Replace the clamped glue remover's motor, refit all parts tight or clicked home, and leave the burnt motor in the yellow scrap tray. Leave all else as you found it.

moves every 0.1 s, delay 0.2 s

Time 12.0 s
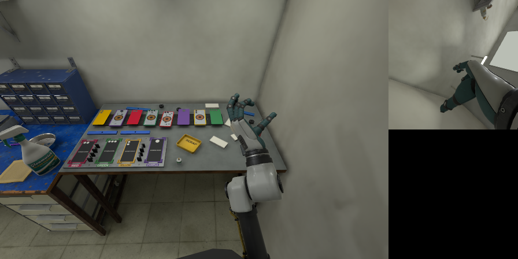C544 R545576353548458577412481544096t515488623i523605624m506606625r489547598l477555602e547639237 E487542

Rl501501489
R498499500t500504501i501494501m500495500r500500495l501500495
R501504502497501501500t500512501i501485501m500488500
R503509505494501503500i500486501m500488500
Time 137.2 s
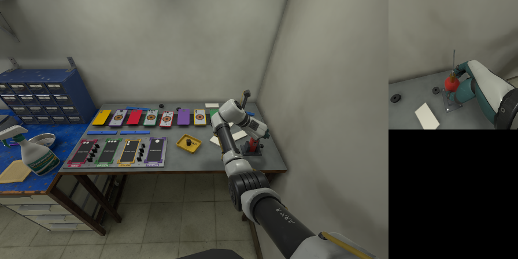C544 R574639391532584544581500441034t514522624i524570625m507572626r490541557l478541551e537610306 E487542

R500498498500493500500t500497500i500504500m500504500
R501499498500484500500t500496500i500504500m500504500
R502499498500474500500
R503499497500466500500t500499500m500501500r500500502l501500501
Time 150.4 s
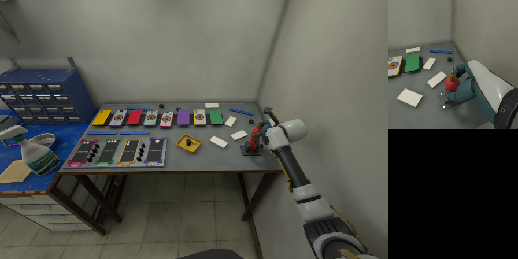C544 R574640392457584534563500578034t516522624i524570625m506572625r490540563l479540556e581622277 E487542

R497498498500544500500t501524493i499490498m500489497l500500498
R497498498499544499500t501523494m500490497r500501497l500501498
R497498498499544499500t501522494i499491498l500501498
R496498499500544500500t501521494i499492498m500491497
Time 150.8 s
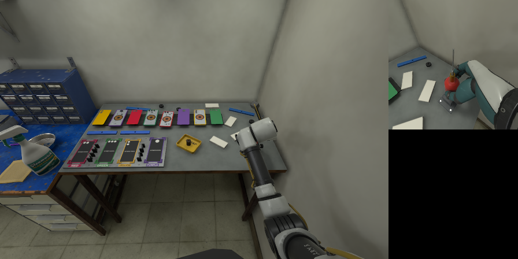C544 R574640392485584553596501527033t515522624i524569625m506572625r491540559l479540553e558628283 E487542

R496498499500542500500t501519495i498493498r499501499l500501499
R497498500500539500500t501518496m500492498
R497498499500532499500t502520495i499492498m499491497r499501499
R498497499500524499500t502518496m499491498
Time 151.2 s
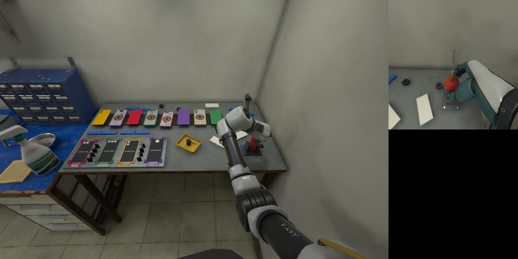C544 R575640392518584551594501465034t515522624i524570625m507572625r490541557l479541552e541619298 E487542

R498497498500515500500t501508499i500497500m500496499
R499498498t500499500i500501500m501501500
R500498498500496501500t500497500i500503500m501503500
R500498498500488500500t500497500i500504500m500504500
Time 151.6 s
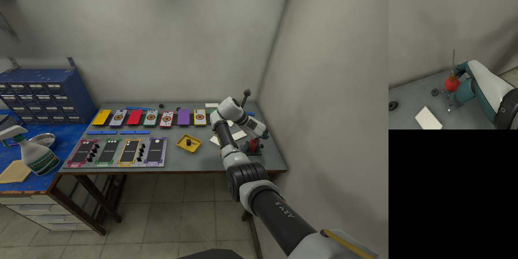C544 R574640391536584541575500434034t515521624i524570625m506572625r490541556l478542551e536606309 E487542

R501499498500478500500
R502499498500469500500m500501500
R503499497500463500500t500499500r500500503l501498503
R504498498501459500500i500501500m500499500r500499503l500499503
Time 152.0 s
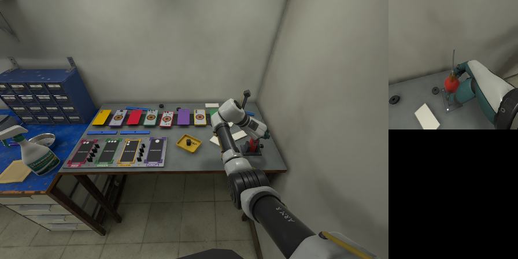C544 R574640391529584546584500446042t515518624i524574625m507576625r490541556l478542551e538612304 E487542

R504498499501457500500r500499507l500498505
R503497499501456499500
R502498500500456499500t500501500r500500504l500500503
R502498501500456500500r500500502l501500502
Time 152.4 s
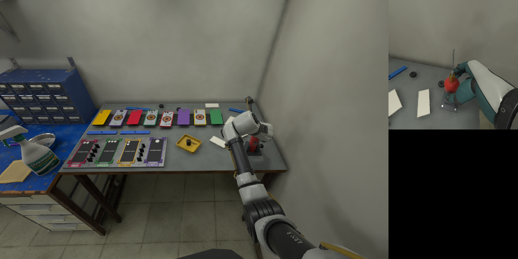C544 R575640392503584554600501493043t515517625i524575625m507576625r490541559l478540554e550626289 E487542

R502497501501457501500
R502497501501459501500r500500501
R502497501500462500500t500506500i500495500m500495500r500500501l500500502
R501497501500470500500r500500501
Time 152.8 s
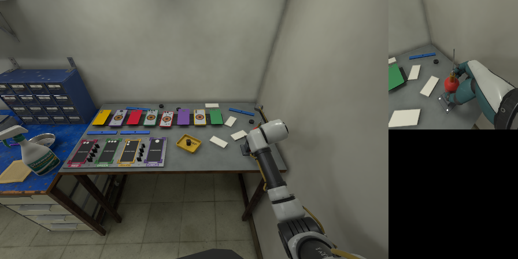C544 R575640392471584546584500554042t515518625i524575625m507575625r490540564l478540558e572626279 E487542

R500498501500479500500t500501500i500499500m500499500
R500498501500488501500t500508498i499498499m500497498r500500499l501500499
Rt501518495i499493498m499493497r500500497l501500497
R500498499500499500500t502526492i499489497m499489496
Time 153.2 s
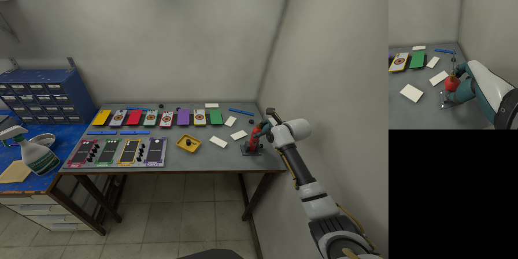C544 R574640392452584525546500589037t515520625i524572625m507573626r490540566l478539560e586618278 E487542

Rt502524493i499490498r500500497l501500497
Rt501525493i499489498m500488497r500500497
Rt501524493l500500498
R501498499500502500500r500500497l500500498
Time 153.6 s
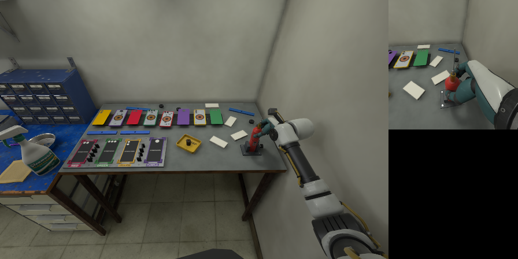C544 R574640392450584523541500591033t516523624i524570625m506572624r490540562l479539556e588617278 E487542

R500498499500509500500l500500498
R500498498500517500500
R499498497500528500500t501523494i498492498m500490497r500501498l500501498
R499498497500537500500t501521494
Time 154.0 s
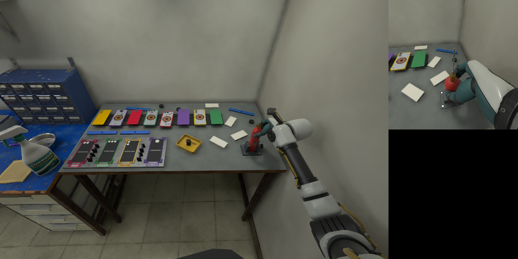C544 R574640392452584527549500587033t515522624i524570625m506572625r490540559l479540554e587618278 E487542

R498498497500542500500t500520495i498493498m500491497r500501498l500501498
R497498497499544500500t500518496i499494499m500493498r500501499
R497498497499545500500t500520496i499493499m499492498l500501499
R497499497499544499500t500514497i499496499m500494499r499501499
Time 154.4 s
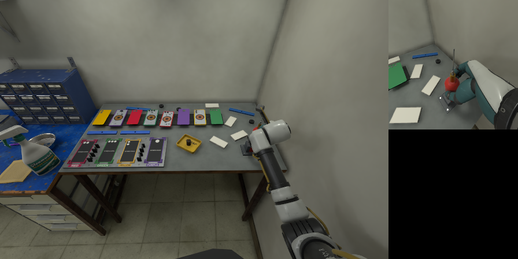C544 R574640392472583547586500551034t515522624i524570625m507571625r490541557l478541552e571626279 E487542

R497499498500543499500r499501499
R496499498500543500500r500501499
R496499499500542500500t501517496i499494499m499493498r500501499
R497498499499539500500t501519495m499492497
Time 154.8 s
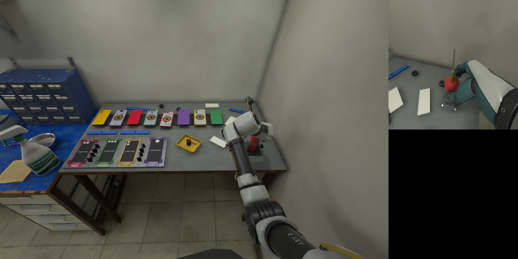C544 R575640392505584554599501489034t515521624i524570625m507572625r490542556l478542551e549625289 E487542

R497498499499532499500t502522494i499491498m499490497
R498498499500525499500t501516497i499494499m500493498
R498498498500516500500t500507499i500497499m500497499
R499498497500508501500t500499500i500501500m500501500
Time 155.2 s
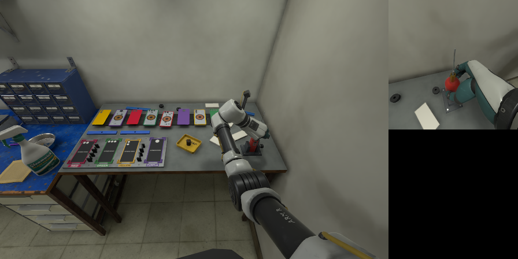C544 R575640391533584544581499441034t515522624i524570625m506572625r490543556l478542551e537611305 E487542

R500498498500497501500t500497500i500503500m500503500
R500499498500488500500t500497500i500504500m500504500
R501499497501478500500m500502500
R502499497501470500500
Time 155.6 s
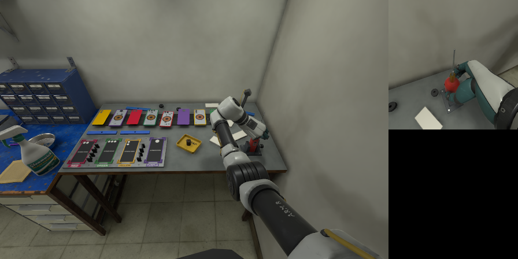C544 R575640391535584542577500436039t515519624i524572625m506574625r490543556l478542551e536606309 E487542

R503498498500464500500r500499504l500499503
R503498499500460500500i500501500
R503498499500457500500r500499503
R503498499501456500500r500500502l500500502
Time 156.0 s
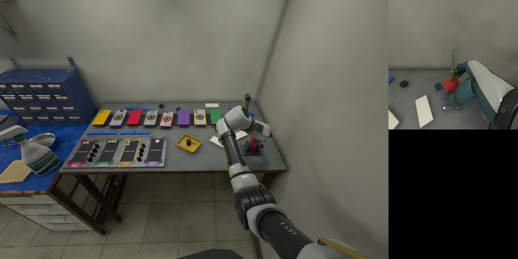C544 R575640391513584553597501476042t515518624i524575625m506576625r490542558l478541552e542620297 E487542

R503497500501455500500r500500502
R503497500501455500500
R502497501501456500500r500500502l501500502
R501498501500459500500r500500502
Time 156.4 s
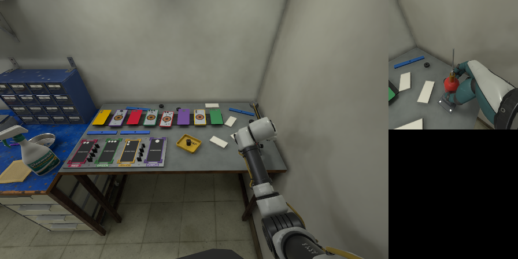C544 R575640392479584550592500539043t515517624i524576625m506575625r490541561l478541555e560628283 E487542

R501498502500462500500t500505500i500496500m500495500r500499505l501498504
R501497502500469500500
R502498501500478500500t500505500i500496500m500495500
R501498500500488501500t500506499m500498499
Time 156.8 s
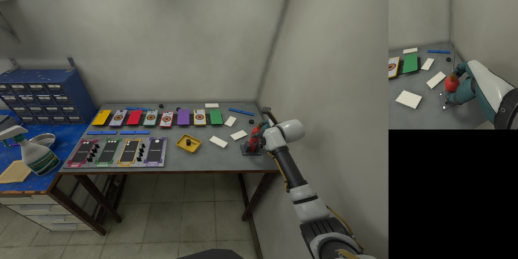C544 R574640392457584533561500580041t515518624i524575625m506574625r490541564l478540557e581622278 E487542

Rt501516497i499495499m500494498r500500497l500501498
R499498499500506500500t501525493i499491498m500490496l501500497
R499498498500516500500t501525492i499490497m500488496r500500497l501501497
R499498497500527500500t502527492i499489497m500487496r500500497l501501497
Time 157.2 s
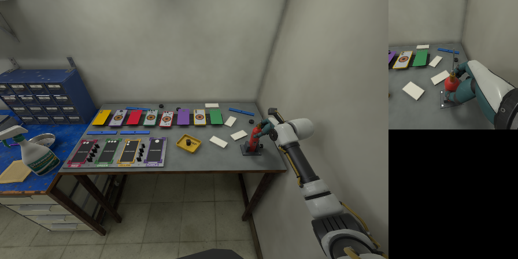C544 R574640392451584523543500590035t515521625i524571625m506572625r490540565l478539558e587617278 E487542

R498498497500536500500m499486496r500500497
R498498497500541500500t502526493r500500497l500500498
R497498497500543500500t502523494i498491498m499488497r500500497l500500498
R497498498500544499500t502525493i498490498m500488496l500500498
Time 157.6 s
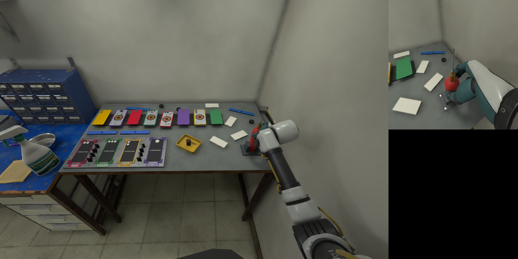C544 R574640392461584539571500570034t515522624i524570625m506572625r490540561l479540555e577624277 E487542

R497498498499545499500t502523494i498491499m500489497r500501497l500501498
R497498498499544499500t502522495l500501498
R497499499500543500500t502521495i499493498m500490497
R496499499500542500500t501518496i499494498m500492498r500501499l500501499
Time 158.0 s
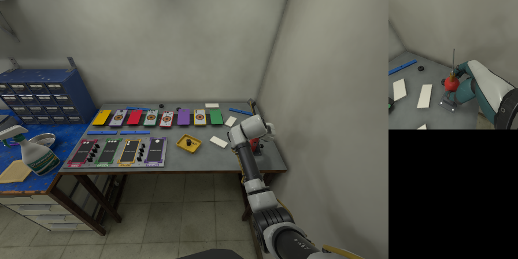C544 R575640392496584554600501506034t515522624i524570625m506571625r490541558l479541552e554627286 E487542

R496498500500540500500t501514497i500497499m500494498
R497498500500534499500r499501499
R498498499500526500500t502515497i499495499m500492498
R499498498500516500500t501507499i499497499m500496499
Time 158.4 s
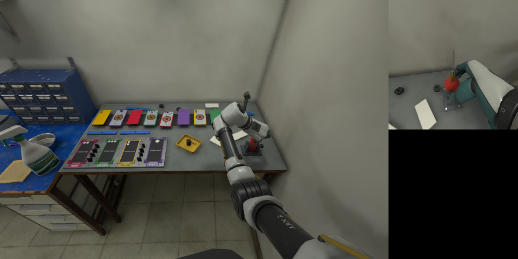C544 R574640392527584547586500449034t514522624i524570625m506572625r490542556l478542551e539616301 E487542

R499498498500508500500t500499500i499500500m500499500r501500500
R500498498500499500500t500498500i500502500m500502500
R500498498500490501500t500496500i500504500m500504500
R501499498500479500500
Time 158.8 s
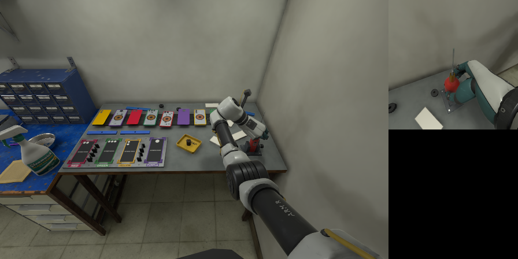C544 R575640391537584540574500433036t514520624i524571625m506572625r490542556l478542551e536605309 E487542

R502499498500470500500t500498500
R503499498500464500500i500501500r500498503l500499501
R503498498501460500500t501501500i500501500r499498506l501498505
R503498498501457500500r499500505l500498504
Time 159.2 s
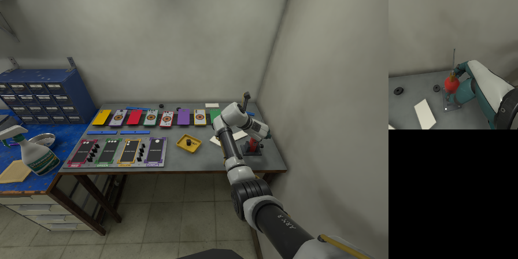C544 R575640391524584548589500455043t514517624i524574625m506576625r491542556l478542551e539616301 E487542

R503497499501457500500r500500503l501498504
R503497500501456499500r500500502l501498503
R502498501501456499500r500500502
R502498501500456500500r500500502l500500502
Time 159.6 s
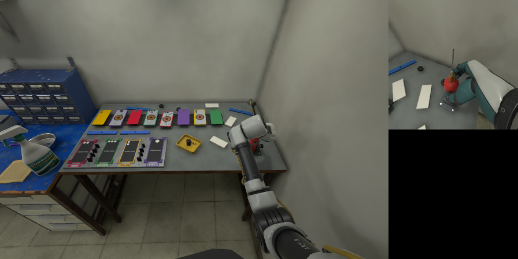C544 R575640392488584553598501521043t515517624i524575625m506576625r490541562l479539556e554627286 E487542

R502497501500458501500r500500502
R502497501500461501500t500505500i500496500m500495500r500500502l500501502
R501497501500469500500
R501498501500477500500t500505500i500496500m500495500
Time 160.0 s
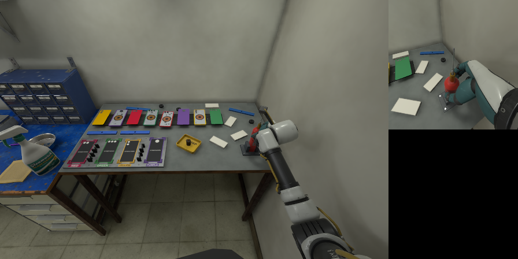C544 R574640392459584536567500574043t515518624i524575625m506576625r490540565l479538558e577624278 E487542

R500498501500487500500t500504499i500499500m500498499
R500498500500494500500t501514497i499495499m500494498r500500498l500500498
Rt501524493i499491498m500490496r500500497
Rt501525493i499490498m500489497l501500497
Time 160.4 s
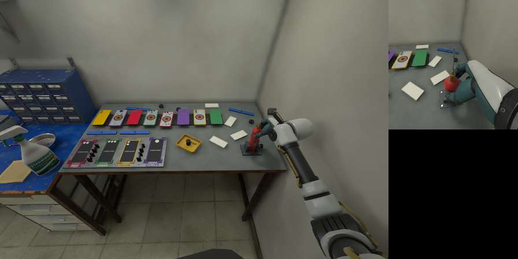C544 R574640392451584523542500591036t516520625i524572625m506572625r490540566l479539560e587617278 E487542

Rt501526492i499488497m500487496r500500497l501501497
Rt501525493r500500497
R500498500500501500500l500500498
R500498499500506500500i499489498r500500497l500500498
R499498498500514500500
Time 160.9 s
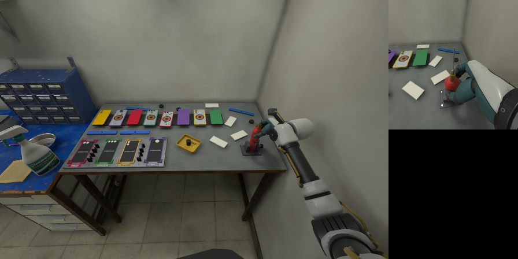C544 R574640392451584523542500591033t516522624i524570625m506571625r490540561l479540555e587617279 E487542

R498498497500526500500t501524494i499491498m499490497r500501497l500501498
R498498497500536500500t501520495i499493498m499491497l500501498
R497498497500541500500t501518496i499494499m499492498
R497498497500542500500t501517496r499501499l500501499
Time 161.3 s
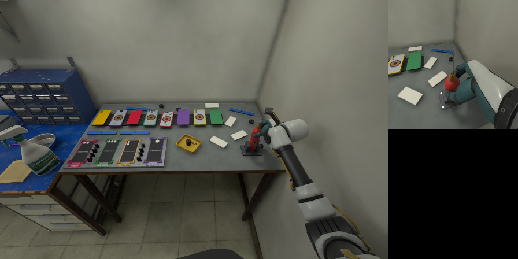C544 R574640392456584532559500581033t515522624i524570625m506571625r490541558l479540553e582621277 E487542

R497498497500543499500m500493498r499501499l500501499
R497498498500543499500t501516497i499495499
R496498498500542499500r500501499
R496498499500542500500
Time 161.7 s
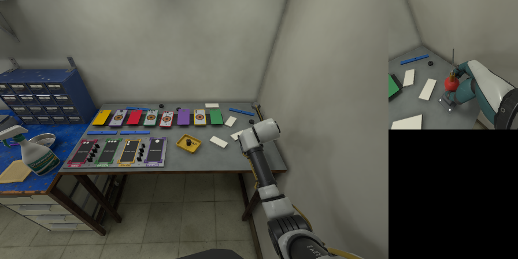C544 R575640392482584552595501532034t515522624i524570625m506572625r490542557l478541551e560628282 E487542

R497498499500534500500
R498498499500525500500
R499498498499515500500t504514497
R500498498499507500500t505514497
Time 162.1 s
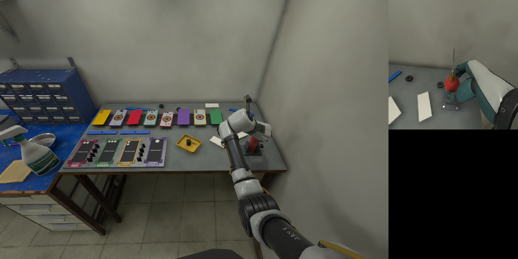C544 R574640392512584553597501477034t513522624i524570625m506573626r490543556l478542551e544622294 E487542

Rt506514497
Rt506517496i499494498m499490497
Rt507520495i498492498m499489496
Rt507521495m499488496
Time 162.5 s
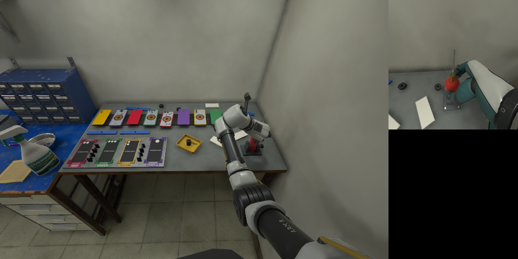C544 R575640391519584551593501464034t512522624i524570625m506573626r490543556l478542551e541618298 E487542

R500498498500501499500t507527492i498489497m500486495
R499498498500506499500t508541483i498481494m499479491
R499498498500512500500t509547478i497478492m499476489
R499498499500516500500t510548478i497476492m499474489
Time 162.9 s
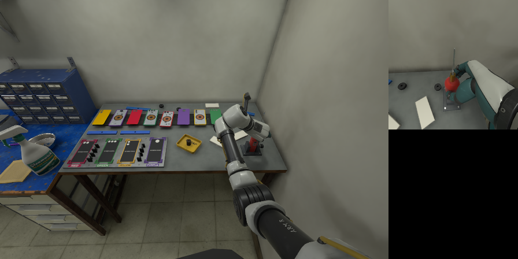C544 R575640391520584550593500463034t513522624i524570625m506572625r490543556l478542551e541618298 E487542

R499498499500517500500t510547477
R499498498500517500500i497476491
R499498499500516500500t511547477
R500498498500512500500
